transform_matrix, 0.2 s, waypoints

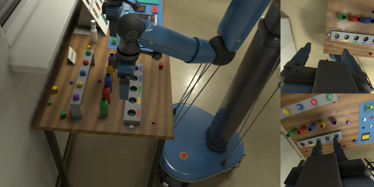R 522 28 269, 0 0 -100, 0 -100 0, 36. L 425 325 268, 0 0 -100, 0 -100 0, 94. Base. Camera 358 921 891, 2 -67 -74, -99 -12 8
right matrix: 1.000 0.000 0.001 0.522 0.000 -1.000 0.002 0.028 0.001 -0.002 -1.000 0.269; gripper: 0.036
left matrix: 1.000 0.000 0.000 0.425 0.000 -1.000 0.004 0.325 0.000 -0.004 -1.000 0.268; gripper: 0.094
base: 0.000 0.000 0.000

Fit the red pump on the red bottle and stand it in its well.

right matrix: 1.000 0.000 0.000 0.520 0.000 -1.000 0.000 0.031 0.000 0.000 -1.000 0.270
left matrix: 1.000 0.000 0.002 0.423 0.000 -1.000 0.001 0.328 0.002 -0.001 -1.000 0.267
base: 0.023 -0.025 0.074
